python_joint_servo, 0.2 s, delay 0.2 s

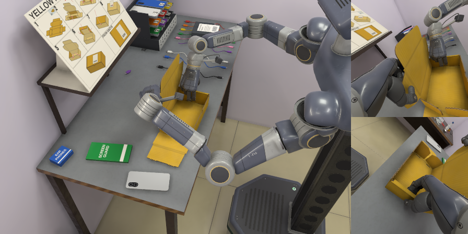R joints 36 80 -89 76 102 -70 -53, 519 -114 35, 2 -15 -99, 3 99 -15, 4, tips 16 40 124, 23 59 124, 6 58 123, -10 44 55, -22 41 51. L joints 23 63 -31 63 80 -87 -37, 600 96 166, -5 -37 -93, -48 82 -30, 17, tips 17 -24 106, 17 -70 108, 7 -43 74, -10 -40 66, -21 -39 60. Torso joints 540. Base. Camera 273 907 1005, 21 -65 -73, -96 -29 -2
right.servo_j([0.636, 1.404, -1.545, 1.330, 1.776, -1.223, -0.931])
right.gripper.move(0.004)
right.move_thumb(0.016, 0.040, 0.124)
right.move_index(0.023, 0.059, 0.124)
right.move_middle(0.006, 0.058, 0.123)
right.move_ring(-0.010, 0.044, 0.055)
right.move_little(-0.022, 0.041, 0.051)
left.servo_j([0.401, 1.108, -0.540, 1.106, 1.393, -1.519, -0.641])
left.gripper.move(0.017)
left.move_thumb(0.017, -0.024, 0.106)
left.move_index(0.017, -0.070, 0.108)
left.move_middle(0.007, -0.043, 0.074)
left.move_ring(-0.010, -0.040, 0.066)
left.move_little(-0.021, -0.039, 0.060)
torso.move(0.540)
base.move(0.000, 0.000, 0.000)

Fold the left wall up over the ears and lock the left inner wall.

right.servo_j([0.634, 1.382, -1.547, 1.309, 1.786, -1.230, -0.937])
right.gripper.move(0.000)
right.move_thumb(0.018, 0.068, 0.110)
right.move_index(0.022, 0.050, 0.121)
right.move_middle(0.006, 0.051, 0.119)
right.move_ring(-0.011, 0.044, 0.056)
right.move_little(-0.021, 0.041, 0.051)
left.servo_j([0.400, 1.107, -0.546, 1.120, 1.356, -1.497, -0.537])
left.move_thumb(0.016, -0.025, 0.106)
left.move_middle(0.006, -0.043, 0.075)
